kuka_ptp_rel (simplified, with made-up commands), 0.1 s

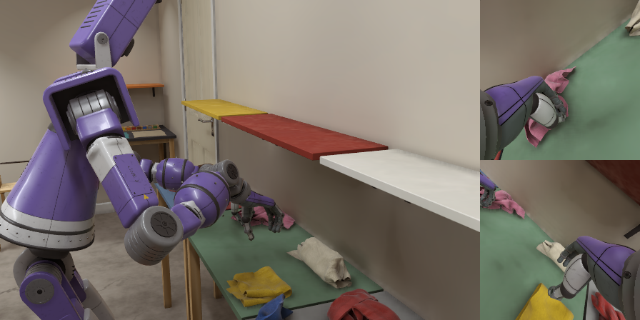R joints 34 43 -35 123 20 -68 35, 454 -150 133, 14 1 -99, 96 26 13, 55, tips 15 12 124, 21 82 126, 4 82 126, -12 83 121. L joints 35 35 -31 87 19 -45 29, 538 242 14, 13 -1 -99, -99 6 -13, 0, tips 16 -42 122, 21 -53 125, 4 -55 125, -13 -50 121. Torso joints 491. Base. Camera 17 -1287 605, 31 93 -22, 95 -32 -2

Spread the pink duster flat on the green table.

R: GRIP(54.5)
L: PTP_REL {A1 -0.19, A2 0.43, A3 -0.40, A4 0.59, A5 1.17, A6 0.40, A7 -0.72}
